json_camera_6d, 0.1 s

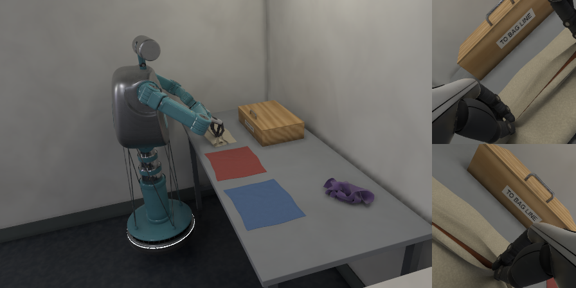R 6 -57 2194, 7 89 44, 96 -18 22, 0, tips 13 44 124, 21 51 126, 5 55 124. L -68 -129 2355, 7 89 44, -96 19 -22, 0, tips 16 -45 124, 23 -57 125, 5 -54 123. Base. Camera 963, -8 -89 -44
{"right": {"position": [0.006, -0.057, 2.194], "rotation": [-0.275, -0.411, 0.869, 0.959, -0.179, 0.218], "gripper": 0.000, "thumb": [0.013, 0.044, 0.124], "index": [0.021, 0.051, 0.126], "middle": [0.005, 0.055, 0.124]}, "left": {"position": [-0.068, -0.129, 2.355], "rotation": [0.279, 0.405, -0.871, -0.958, 0.187, -0.219], "gripper": 0.000, "thumb": [0.016, -0.045, 0.124], "index": [0.023, -0.057, 0.125], "middle": [0.005, -0.054, 0.123]}, "base": [0.000, 0.000, 0.000]}

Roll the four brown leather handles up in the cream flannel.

{"right": {"position": [0.013, -0.060, 2.195], "rotation": [-0.274, -0.410, 0.870, 0.959, -0.180, 0.218], "gripper": 0.000, "thumb": [0.018, 0.069, 0.112], "index": [0.019, 0.031, 0.117], "middle": [0.004, 0.050, 0.122]}, "left": {"position": [-0.061, -0.132, 2.356], "rotation": [0.279, 0.410, -0.869, -0.958, 0.177, -0.224], "gripper": 0.000, "thumb": [0.018, -0.069, 0.112], "index": [0.020, -0.040, 0.118], "middle": [0.005, -0.050, 0.121]}, "base": [0.000, 0.000, 0.000]}
